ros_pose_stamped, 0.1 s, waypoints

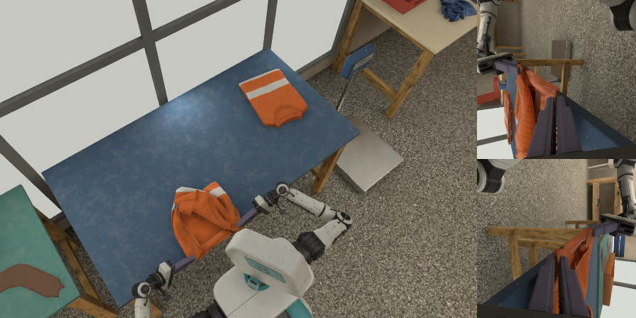R 344 -133 47, 2 90 -44, 19 43 88, 7. L 343 134 47, 6 -90 -44, -21 42 -89, 3. Base. Camera -87 248 1684, 38 -31 -87, -59 -80 3
right_pose: {position: {x: 0.3436, y: -0.1333, z: 0.0474}, orientation: {x: -0.088, y: -0.843, z: -0.529, w: 0.041}}
right_gripper: {position: 0.0069}
left_pose: {position: {x: 0.3427, y: 0.1335, z: 0.0473}, orientation: {x: 0.105, y: -0.841, z: 0.530, w: 0.028}}
left_gripper: {position: 0.0030}
base: {forward: 0.0000, left: 0.0000, turn_left: 0.000}

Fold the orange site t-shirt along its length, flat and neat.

right_pose: {position: {x: 0.3423, y: -0.1349, z: 0.0370}, orientation: {x: -0.062, y: -0.852, z: -0.520, w: 0.022}}
right_gripper: {position: 0.0070}
left_pose: {position: {x: 0.3404, y: 0.1332, z: 0.0358}, orientation: {x: 0.079, y: -0.850, z: 0.521, w: 0.010}}
left_gripper: {position: 0.0012}
